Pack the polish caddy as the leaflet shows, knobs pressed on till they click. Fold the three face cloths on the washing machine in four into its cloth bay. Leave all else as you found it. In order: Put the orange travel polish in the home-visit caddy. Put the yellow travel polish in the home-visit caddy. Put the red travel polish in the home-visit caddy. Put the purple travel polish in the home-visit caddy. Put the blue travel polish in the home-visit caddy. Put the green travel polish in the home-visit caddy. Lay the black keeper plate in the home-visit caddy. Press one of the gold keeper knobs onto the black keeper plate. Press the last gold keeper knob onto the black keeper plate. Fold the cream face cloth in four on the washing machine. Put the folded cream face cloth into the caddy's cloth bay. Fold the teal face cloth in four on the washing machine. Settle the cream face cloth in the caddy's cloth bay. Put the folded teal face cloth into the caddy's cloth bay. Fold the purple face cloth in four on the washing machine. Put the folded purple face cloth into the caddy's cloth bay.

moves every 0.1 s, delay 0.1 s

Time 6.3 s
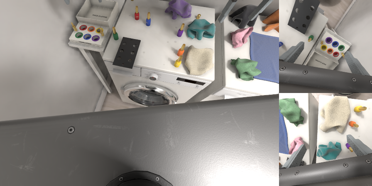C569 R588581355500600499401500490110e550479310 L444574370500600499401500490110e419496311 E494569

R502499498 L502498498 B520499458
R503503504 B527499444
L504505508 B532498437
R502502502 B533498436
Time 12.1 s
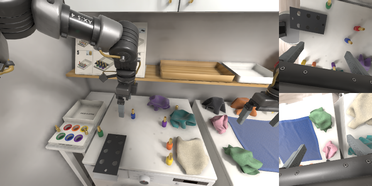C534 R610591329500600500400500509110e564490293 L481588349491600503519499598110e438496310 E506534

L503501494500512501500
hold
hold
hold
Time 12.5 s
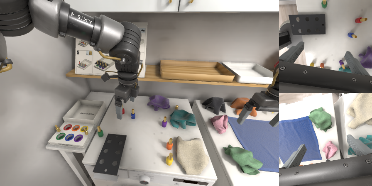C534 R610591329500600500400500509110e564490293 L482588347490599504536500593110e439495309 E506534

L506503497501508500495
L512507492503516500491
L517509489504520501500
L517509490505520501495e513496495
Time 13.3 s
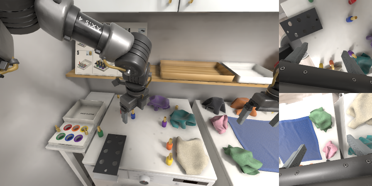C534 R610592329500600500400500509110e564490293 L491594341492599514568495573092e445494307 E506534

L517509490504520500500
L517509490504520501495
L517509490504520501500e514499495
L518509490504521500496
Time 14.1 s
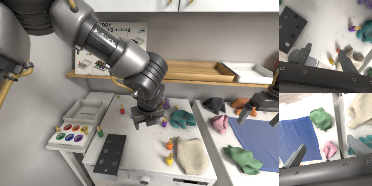C534 R610592329500600500400500509110e564490293 L505601334502596528597491524073e456494305 E506534

L518509490504520500500
L518509490504520500495e513502497
L518509489504520501500e511505500
L517509489504521501496e507511507
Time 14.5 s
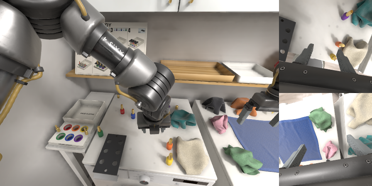C534 R610592329500600500400500509110e564490293 L512605330510594532600491496063e460495304 E506534

L518509489504520501500e505513509
L517509490504520500495e508510505
L518510488504520500500e510507502
L518509488504520501496e508510505
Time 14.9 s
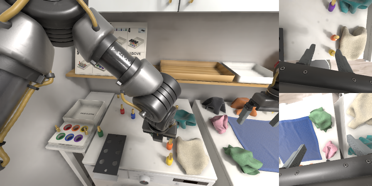C534 R610591328500600500400500509110e564490293 L519608325518593533594494468054e464499306 E506534

L518509488505520501500e507512507
L518509489504520501495
L517509489504521500500e504515510
L516508489504519500500e502517512
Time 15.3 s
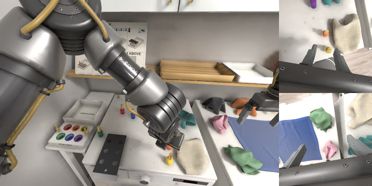C534 R610591329500600500400500509110e564490293 L526612321526591532582498443045e467503308 E506534

L510505493503512500500
L505502497501505500500
L501500499
hold
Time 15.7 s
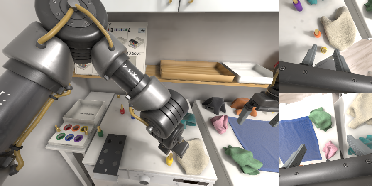C534 R610592328500600500400500509110e564490293 L531614318531590531570500429045e468508311 E506534

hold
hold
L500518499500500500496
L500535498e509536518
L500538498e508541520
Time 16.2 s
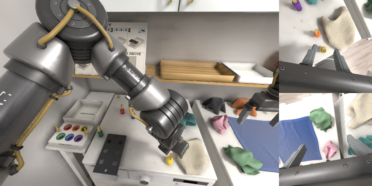C534 R610592329500600500400500509110e564490293 L531616318531590531570500429045e469510312 E506534

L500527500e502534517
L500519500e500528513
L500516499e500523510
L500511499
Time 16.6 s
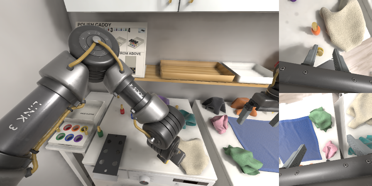C534 R610592328500600500400500509110e564490293 L531629317531590530570500429041e470524319 E506534

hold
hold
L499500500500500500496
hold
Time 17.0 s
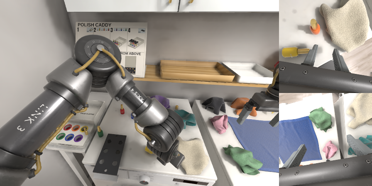C534 R610592329500600500400500509110e564490293 L531631317531590530570500429041e470527321 E506534

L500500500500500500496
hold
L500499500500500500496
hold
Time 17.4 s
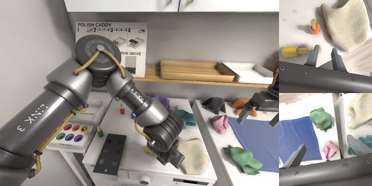C534 R610592329500600500400500509110e564490293 L531632317531590530570500429033e470527321 E506534

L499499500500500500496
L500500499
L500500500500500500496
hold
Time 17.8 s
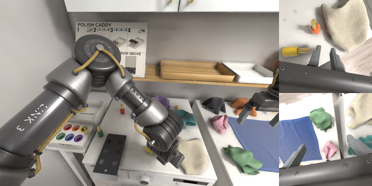C534 R610592329500600500400500509110e564490293 L531631317531590530570500429025e470527321 E506534

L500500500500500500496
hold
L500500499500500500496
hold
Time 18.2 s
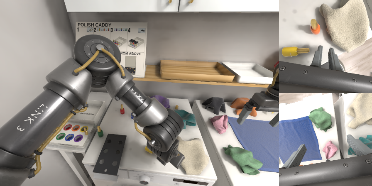C534 R610592329500600500400500509110e564490293 L531631317531590530570500428017e470527321 E506534

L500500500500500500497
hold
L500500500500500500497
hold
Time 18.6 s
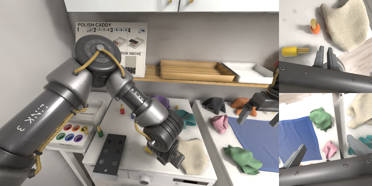C534 R610592329500600500400500509110e564490293 L531631317531590530570500428010e470527321 E506534

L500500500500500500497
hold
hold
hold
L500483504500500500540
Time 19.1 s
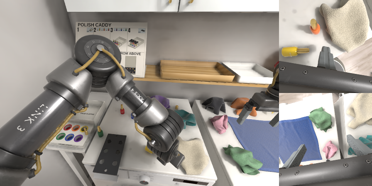C534 R610592329500600500400500509110e564490293 L531631317531590530570500428000e470527321 E506534

L501468509500500500540
L503468516500500500540
L505480522500500500540
L507488527500500500540
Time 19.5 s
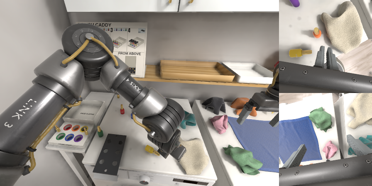C534 R610592329500600500400500509110e564490293 L531623321531590530570500429015e466521320 E506534

L508491528500500500531
L506498527
L503504524e497506504
L501505515
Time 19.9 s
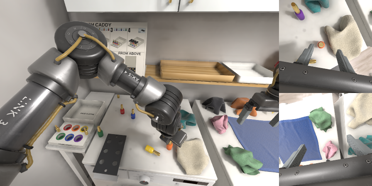C534 R610592328500600500400500509110e564490293 L534619331531590530570500428060e463521321 E506534

hold
L500500501
hold
hold
L500505499
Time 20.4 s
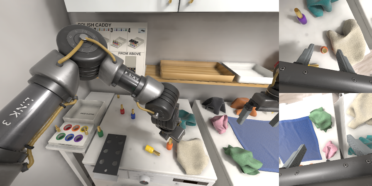C534 R610592329500600500400500509110e564490293 L534620335531590530570500428060e463523322 E506534

L500510499
L500514499
L500514500
L500514500
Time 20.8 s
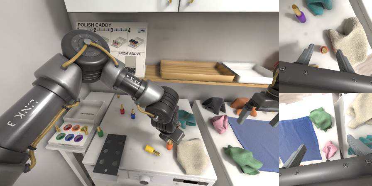C534 R610592329500600500400500509110e564490293 L534624335531590530570500429060e463525323 E506534

L500513500
L500513500
L500512499
L500508500
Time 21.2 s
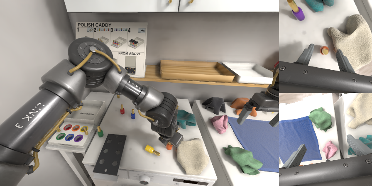C534 R610592329500600500400500509110e564490293 L535630335531590530570500429060e465529324 E506534

hold
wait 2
L500500500500500500496
hold
hold
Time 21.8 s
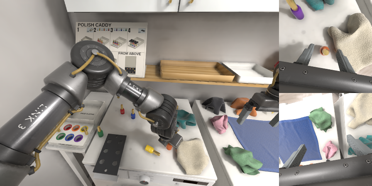C534 R610592329500600500400500509110e564490293 L535631335531590530570500428060e465531324 E506534

hold
L499500499500500500496
hold
L500499500500500500496
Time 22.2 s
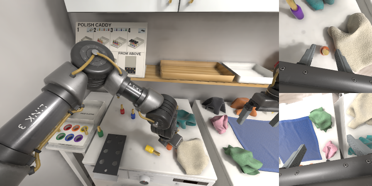C534 R610592329500600500400500509110e564490293 L534631335531590530570500428052e465531324 E506534

hold
L500500500500500500496
hold
L500500500500500500496
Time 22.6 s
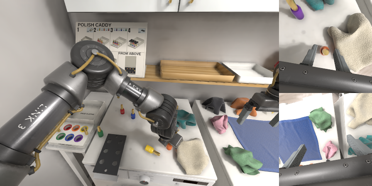C534 R610592329500600500400500509110e564490293 L535631335531590530570500428044e465531324 E506534

hold
L500500500500500500496
hold
L500500500500500500496
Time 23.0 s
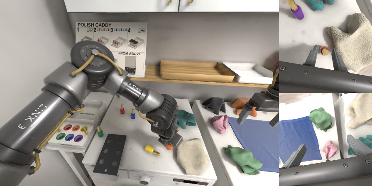C534 R610592329500600500400500509110e564490293 L535631335531590530570500428036e465531324 E506534

hold
L500499500500500500496
hold
L499500499500500500496
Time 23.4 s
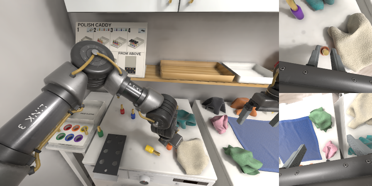C534 R610592329500600500400500509110e564490293 L535631335531590530570500428028e465531324 E506534

hold
L500500500500500500497
hold
L500500500
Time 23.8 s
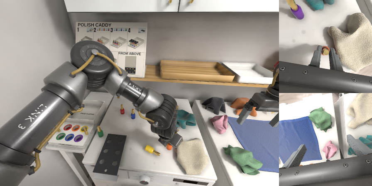C534 R610592329500600500400500509110e564490293 L535631335531590530570500428021e465531324 E506534

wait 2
L500500500500500500496
hold
L500500500500500500496
hold
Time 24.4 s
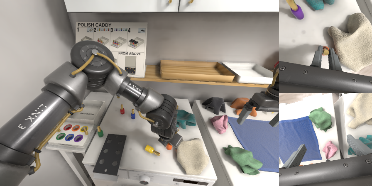C534 R610592329500600500400500509110e564490293 L535631335531590530570500428017e465531324 E506534

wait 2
L500490500500500500497
L500480500
L499472500
L497471499e492476493
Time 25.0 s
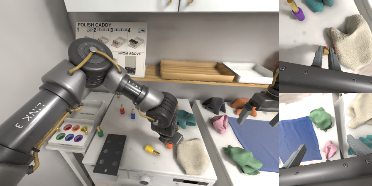C534 R610592328500600500400500509110e564490293 L535628335531590530570500428015e464529323 E506534

L494469500
L491467501
L487468502
L482471504500499500500
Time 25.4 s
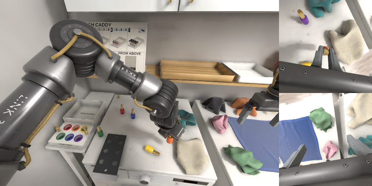C534 R610591329500600500400500509110e564490293 L533616335531590530570500428015e460519321 E506534

L476478505500493500500
L470485507500487500500
L465493508500483500500e483488497
L463498509500482500500e483490498
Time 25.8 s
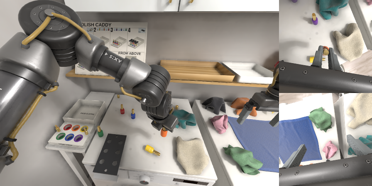C534 R610591329500600500400500509110e564490293 L524606337528590533576500435015e452512320 E506534

L461500510500482500500e483492499
L460500510500482500500
L460499510500482500500
L460499510500483501500
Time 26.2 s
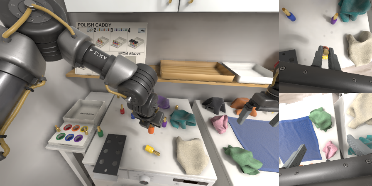C534 R610592329500600500400500509110e564490293 L508606341520590539589500455015e444509319 E506534

L461499509500483501500
L461499509500482501500
L461500509500482500500e483495498
L460499509500482500500e482495497
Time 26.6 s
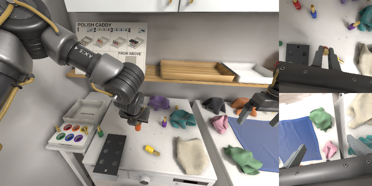C534 R610592329500600500400500509110e564490293 L493606344509590542598500478015e437508319 E506534

L460499509500482500500e481496497
L460499509500482500500
L461500508500483500500
L460499508500483501500
